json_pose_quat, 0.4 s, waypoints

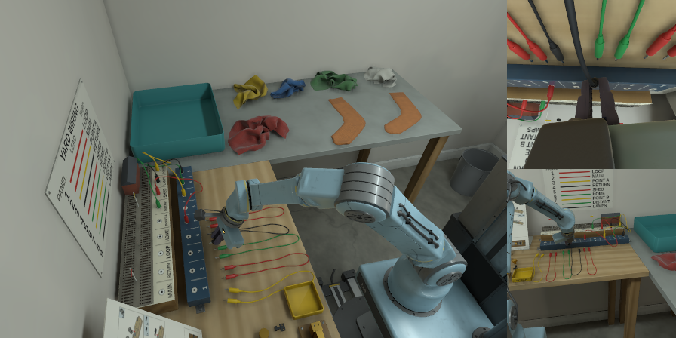R 622 -212 59, 51 -2 -86, -21 97 -15, 10. Base. Camera 624 348 865, -14 -71 -69, -98 20 0
{"arm": {"position": [0.622, -0.212, 0.059], "rotation": [0.261, -0.124, 0.956, -0.043], "gripper": 0.010}, "base": [0.000, 0.000, 0.000]}

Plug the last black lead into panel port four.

{"arm": {"position": [0.639, -0.197, 0.074], "rotation": [0.109, -0.406, 0.904, -0.085], "gripper": 0.000}, "base": [0.000, -0.001, 0.000]}
